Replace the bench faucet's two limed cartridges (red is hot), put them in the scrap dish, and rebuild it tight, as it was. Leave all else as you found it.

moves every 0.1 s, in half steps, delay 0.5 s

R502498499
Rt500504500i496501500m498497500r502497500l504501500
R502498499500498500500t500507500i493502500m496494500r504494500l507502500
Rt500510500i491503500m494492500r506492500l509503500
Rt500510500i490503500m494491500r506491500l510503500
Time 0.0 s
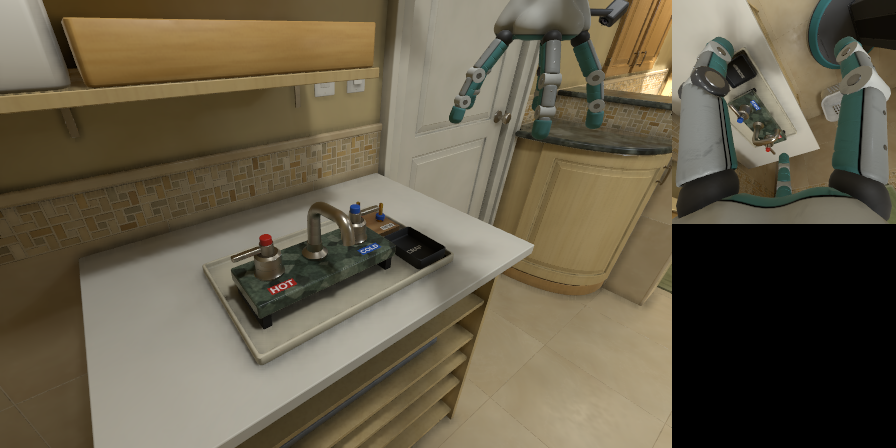C531 R565525370500600500429500429158t500410647i585472647m553573647r447573647l415472647e590413284

Rt500509500i490503500m494491500r506491500l510503500
Rt500506500i490504500m494491500r506491500l510504500
Rt500505500i490504500m493491500r507491500l510504500
Rt500505500i490504500m493491500r507491500l510504500
Rt500507500i490503500m493491500r507491500l510503500
R503498498t500508500i489503500m493491500r507491500l511503500
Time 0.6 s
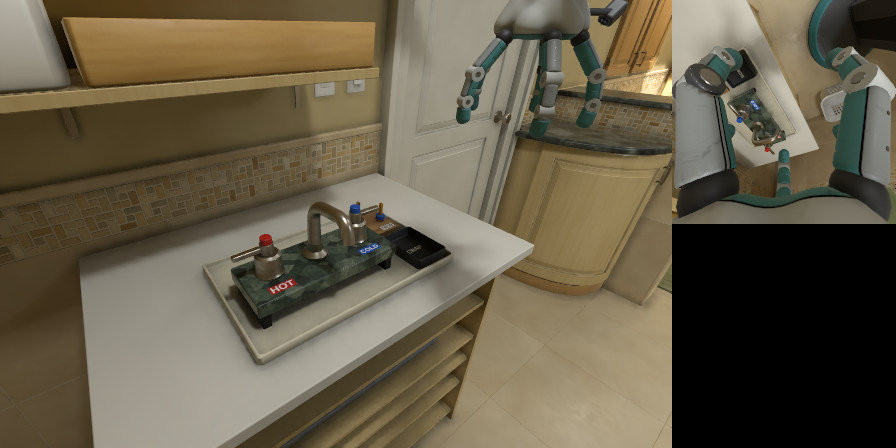C531 R565525370500600500430500429140t500422647i574476647m546563647r454563647l426476647e590414284

Rt500508500i489503500m493491500r507491500l511503500
R503498498t500508500i489503500m493491500r507491500l511503500
Rt500509500i489504500m493490500r507490500l511504500
Rt500509500i489504500m493490500r507490500l511504500
Rt500509500i489504500m493490500r507490500l511504500
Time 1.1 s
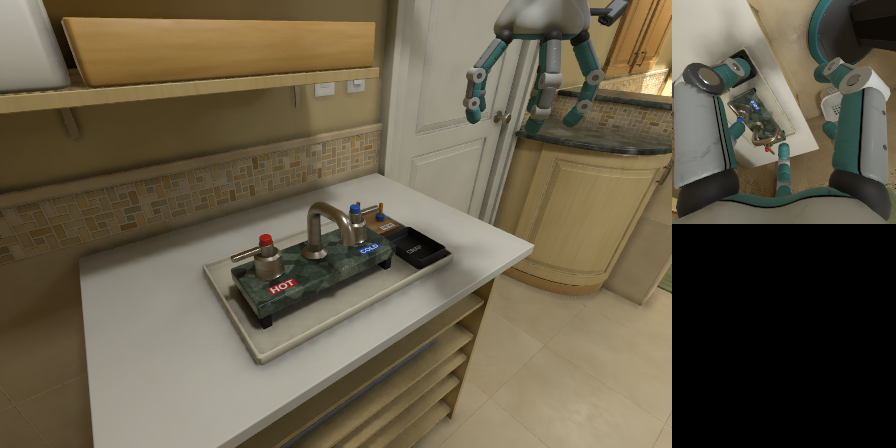C531 R565525370500600500430500429112t500432647i560481647m536550647r464550647l440481647e590414284

Rt500509500i488504500m493490500r507490500l512504500
Rt500510500i488504500m493490500r507490500l512504500
Rt500511500i494502500m496495500r504495500l506502500
Rt500512499i494502499m497495499r503495499l506502499 B503499500
Rt500512499 B512494500
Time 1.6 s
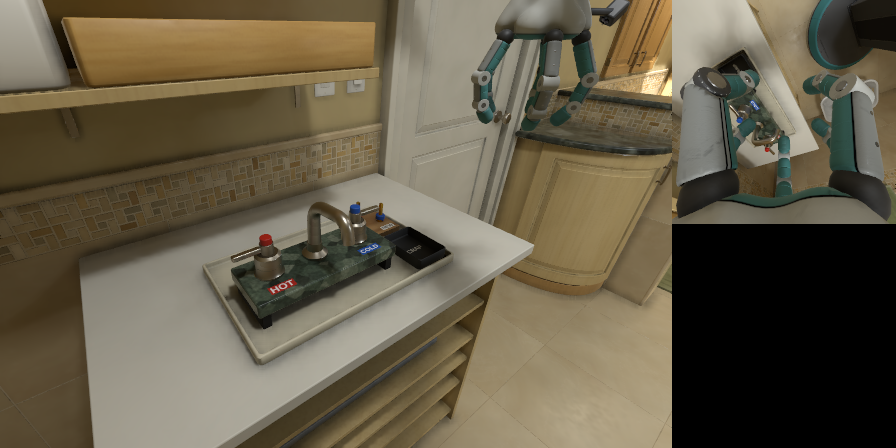C531 R566525370500600500430500429080t500445647i544486647m526536647r474536647l456486647e591413284

Ri498500499m499499499r501499499l502500499 B524489500
Rt500508497i486504495m491488495r509488495l514504495 B535484500
Rt500500501i499500500m499500500r501500500l501500500 B541481500
Rt500502501 B542480500
Rt500507498i493503497m496494497r504494497l507503497 B537483500
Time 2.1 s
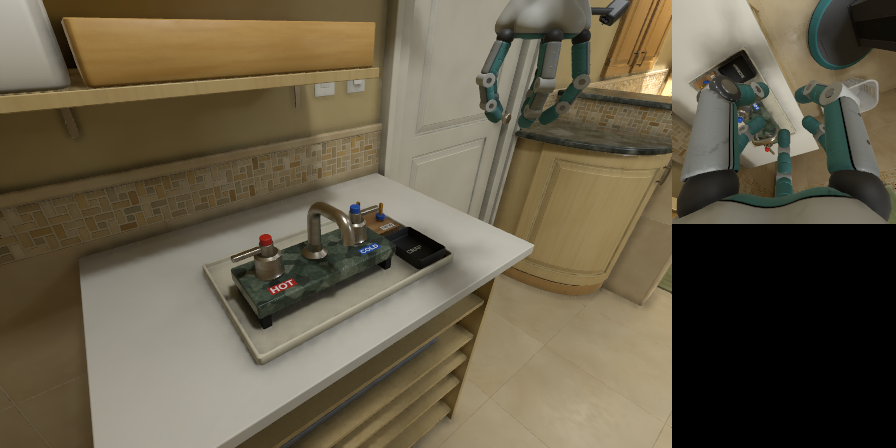C531 R565525370500600500430500429053t500461647i532490647m519526647r481526647l468490647e590413284

Rt500519492i477508488m486481488r514481488l523508488 B528487500
Rt500499500i501500501m501501501r499501501l499500501 B516492500
Rt500494503i510497504m507509504r493509504l490497504
hold
hold
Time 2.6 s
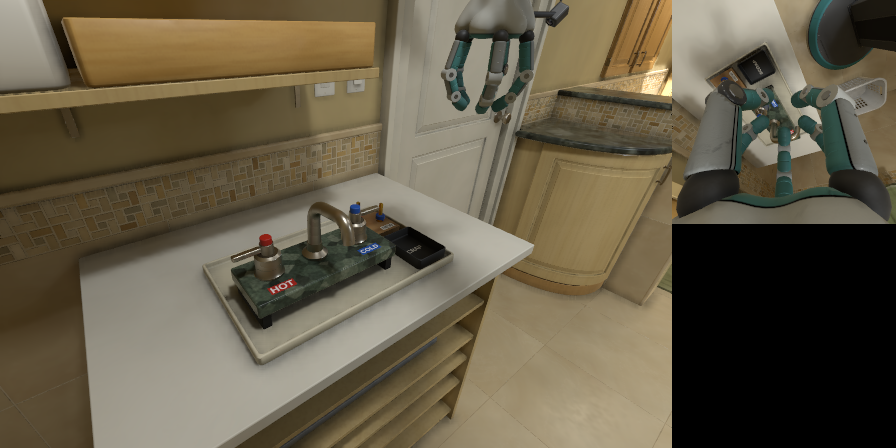C531 R558525391500600500430500429043t500468647i527491646m516523646r484523646l473491646e584413303

hold
hold
hold
hold
hold
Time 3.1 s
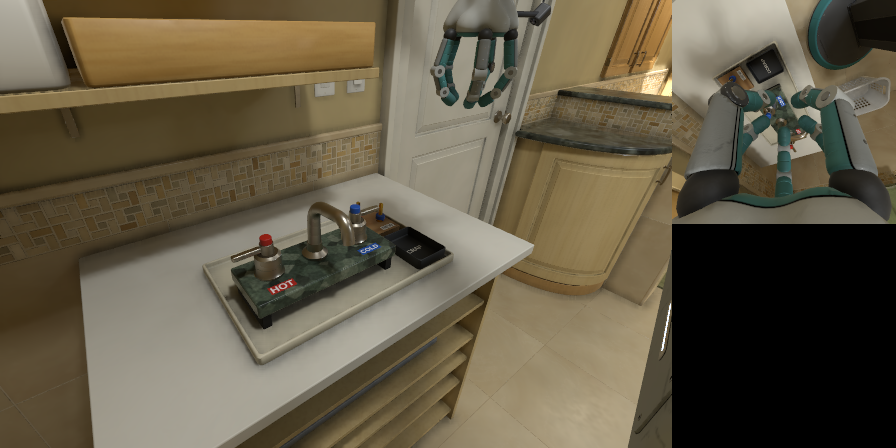C531 R557524396500600500430500429042t500470646i527491646m517523646r483523646l473492646e581413310

R486502497500498500500
R466508496500496500500
R440514497500494500500
R421516497500490500500
R408516506500486500500
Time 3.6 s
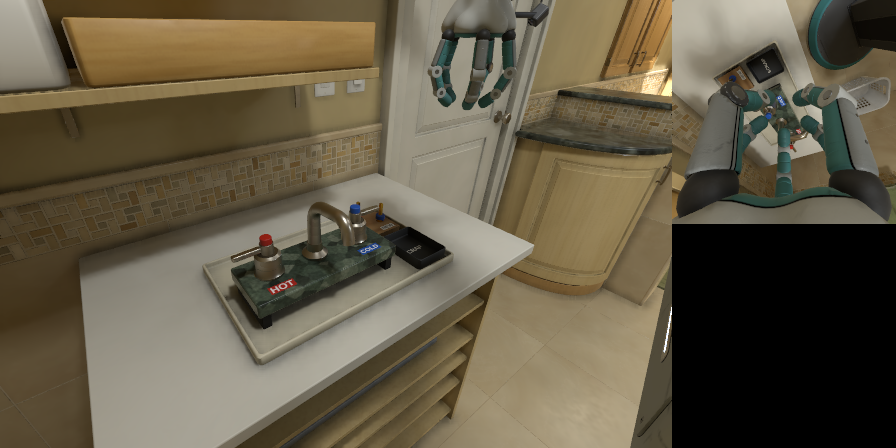C531 R556525397500600500430500429045t500469646i529491646m518525646r482525646l471491646e581413311

R406518515501482502500
R409528522501480502500
R417540524501478502500
R430560521499478503500
R442574517499478503500
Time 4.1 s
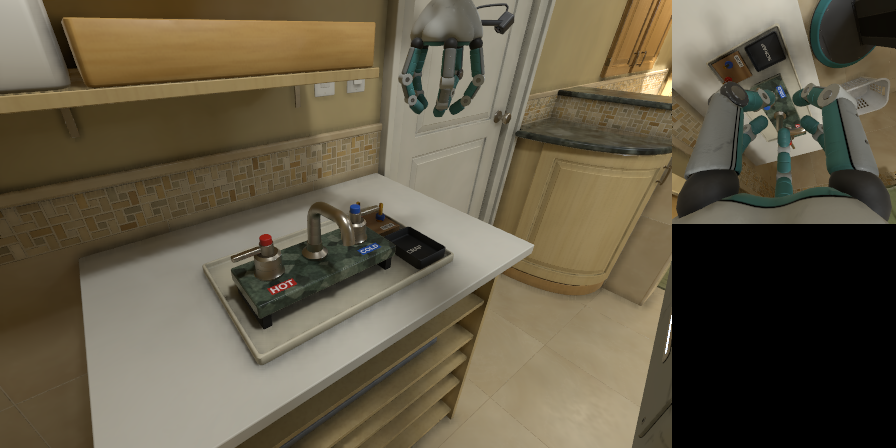C531 R542528397501600500434500425045t500469646i529491646m518525646r482525646l471491646e577415314

R458586513501478502500
R470592508501480502500
R482596505501482502500
R488594503501484502500
R494584502501488502500
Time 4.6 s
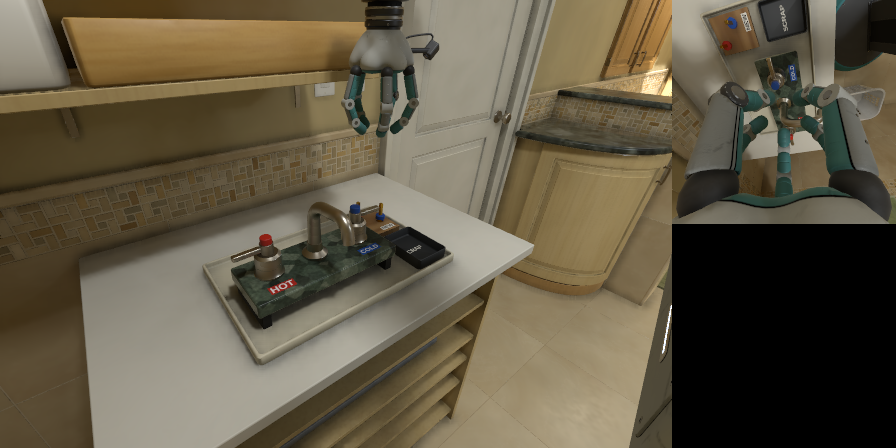C531 R519540402500600500450500414045t500469646i529491646m518525646r482525646l471491646e565423326

R500568500501492502500
R502548499
R503530498502498499500
R502514499
R502502499
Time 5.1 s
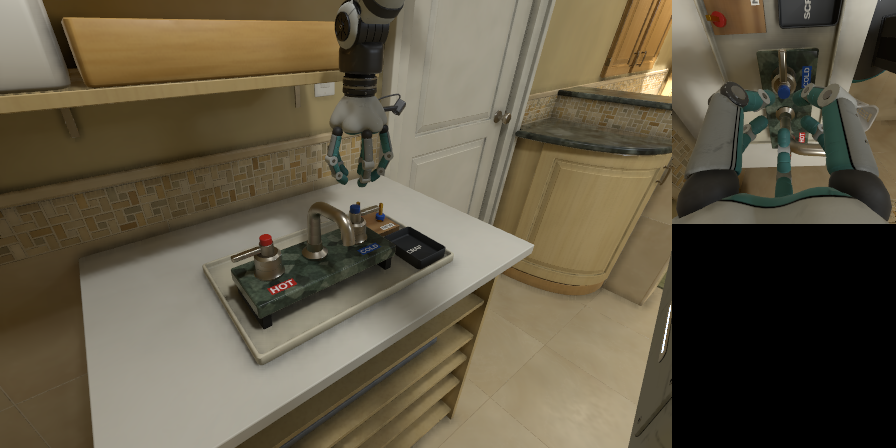C531 R512565404500600500465500406045t500469646i529491646m518525646r482525646l471491646e555435338

hold
hold
hold
R503506498t500503500i498500500m499498500r501498500l502500500
R503514498t500505500i496501500m498497500r502497500l504501500
